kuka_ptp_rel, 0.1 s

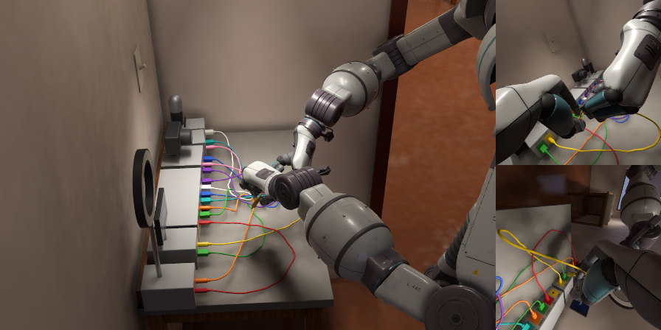R joints 45 40 -66 120 35 -38 -60, 569 57 167, 83 22 -52, -35 92 -16, 10, tips 21 36 153, 23 80 155, 9 54 93. L joints 24 48 -37 118 43 -38 20, 580 101 153, 19 -37 -91, -81 46 -36, 2, tips 22 -42 153, 24 -75 154, 9 -54 91. Torso joints 564. Base. Camera 327 1274 1084, 19 -80 -57, -98 -21 -4

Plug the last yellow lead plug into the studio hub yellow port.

R: GRIP(10.8)
L: GRIP(0.3)
L: SET_middle({middle_x -0.1, middle_y 0.0, middle_z 1.0})
